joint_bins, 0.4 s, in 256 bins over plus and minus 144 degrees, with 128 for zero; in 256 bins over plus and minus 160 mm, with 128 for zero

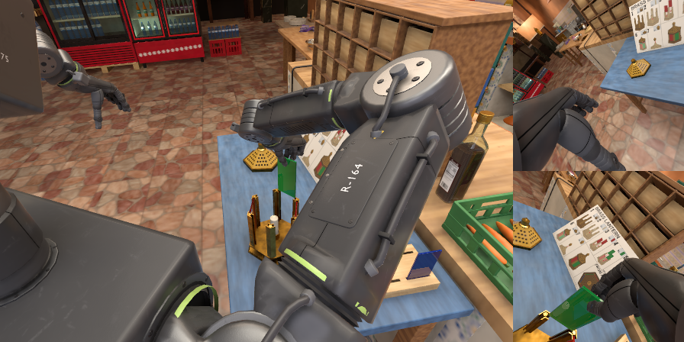R joints 119 23 -123 104 67 -71 108, 575 -90 266, 11 -2 -99, 92 -36 11, 0, tips 12 31 104, 20 43 105, 5 44 105, -8 35 47, -18 35 43. L joints -10 114 24 115 96 -61 38, 478 338 386, 0 0 -100, -100 0 0, 81, tips 13 10 103, 18 -89 104, 3 -90 105, -11 -90 102, -24 -88 86. Torso joints 772. Base. Camera 0 -252 683, 73 32 -60, 36 -93 -6

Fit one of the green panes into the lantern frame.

127 128 128 128 127 128 129 0 128 128 128 128 128 128 128 128 128 128 128 128 128 128 128 128 128 128 128 128 128 128 255 128 128 128 128 128 128 128 128 128 128 128 128 128 128 128 128 128 128 128
